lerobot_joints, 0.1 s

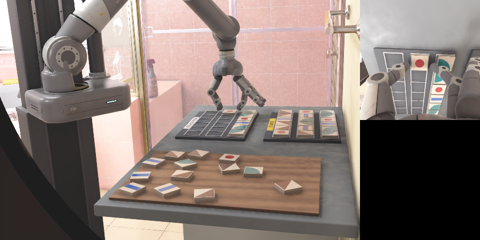R joints -78 40 7 94 -21 53 36, 131 592 48, 1 2 -100, 78 62 2, 52, tips 0 -39 176, 30 121 161, 0 36 178, -30 122 159. Torso joints 713. Base. Camera 1471 -527 472, -80 53 -26, 57 82 -6
{"j1.pos": -78.2, "j2.pos": 40.5, "j3.pos": 7.2, "j4.pos": 93.6, "j5.pos": -21.5, "j6.pos": 52.8, "j7.pos": 36.3, "grip.pos": 34, "thumb_x.pos": 0.0, "thumb_y.pos": -38.9, "thumb_z.pos": 175.9, "index_x.pos": 30.3, "index_y.pos": 120.7, "index_z.pos": 160.6, "middle_x.pos": 0.0, "middle_y.pos": 36.2, "middle_z.pos": 178.2, "ring_x.pos": -30.3, "ring_y.pos": 122.4, "ring_z.pos": 159.1, "t1.pos": 713.3, "forward.pos": 0.0, "left.pos": 0.0, "turn_left.pos": 0.0}

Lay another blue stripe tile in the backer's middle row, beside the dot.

{"j1.pos": -76.6, "j2.pos": 35.7, "j3.pos": 6.7, "j4.pos": 98.6, "j5.pos": -20.6, "j6.pos": 52.8, "j7.pos": 37.0, "grip.pos": 34, "thumb_x.pos": 0.0, "thumb_y.pos": -39.3, "thumb_z.pos": 175.9, "index_x.pos": 30.3, "index_y.pos": 125.8, "index_z.pos": 156.6, "middle_x.pos": 0.0, "middle_y.pos": 36.4, "middle_z.pos": 178.2, "ring_x.pos": -30.3, "ring_y.pos": 125.2, "ring_z.pos": 156.3, "t1.pos": 713.3, "forward.pos": 0.0, "left.pos": 0.0, "turn_left.pos": 0.0}
